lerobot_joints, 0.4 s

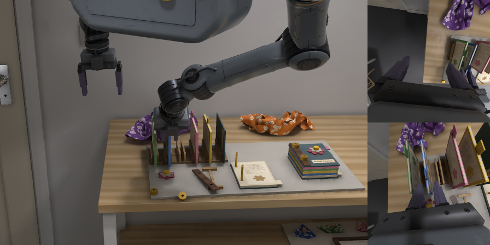R joints 50 -3 -113 82 -15 -57 -78, 351 188 114, 51 35 -79, 56 -83 0, 26. L joints 24 80 -50 121 -67 -22 -31, 318 397 227, 7 -2 -100, 46 -89 5, 94. Torso joints 775. Base. Camera -886 -515 731, 82 43 -38, 47 -88 1
{"right_j1.pos": 50.1, "right_j2.pos": -2.6, "right_j3.pos": -113.0, "right_j4.pos": 81.5, "right_j5.pos": -14.6, "right_j6.pos": -57.5, "right_j7.pos": -77.9, "right_grip.pos": 28, "left_j1.pos": 23.7, "left_j2.pos": 80.4, "left_j3.pos": -50.0, "left_j4.pos": 120.7, "left_j5.pos": -67.4, "left_j6.pos": -21.8, "left_j7.pos": -30.7, "left_grip.pos": 100, "t1.pos": 774.8, "forward.pos": 0.0, "left.pos": 0.0, "turn_left.pos": 0.0}

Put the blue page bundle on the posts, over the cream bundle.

{"right_j1.pos": 50.1, "right_j2.pos": -2.5, "right_j3.pos": -112.9, "right_j4.pos": 81.6, "right_j5.pos": -14.6, "right_j6.pos": -57.5, "right_j7.pos": -77.9, "right_grip.pos": 3, "left_j1.pos": 23.7, "left_j2.pos": 80.4, "left_j3.pos": -50.0, "left_j4.pos": 120.7, "left_j5.pos": -67.5, "left_j6.pos": -21.7, "left_j7.pos": -30.7, "left_grip.pos": 100, "t1.pos": 774.8, "forward.pos": 0.0, "left.pos": 0.2, "turn_left.pos": 0.0}
